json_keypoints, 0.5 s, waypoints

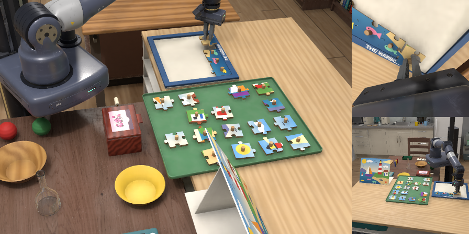R 118 676 57, 0 1 -100, -92 -39 0, 11. Base. Camera 1191 -486 1011, -55 51 -66, 66 75 3
{"arm": {"points": [118.5, 675.8, 177.1, 132.5, 682.4, 57.1, 104.3, 670.6, 57.1]}, "base": [0.0, 0.0, 0.000]}

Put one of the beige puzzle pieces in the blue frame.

{"arm": {"points": [122.2, 676.2, 159.8, 131.5, 680.6, 39.8, 112.6, 672.9, 39.8]}}
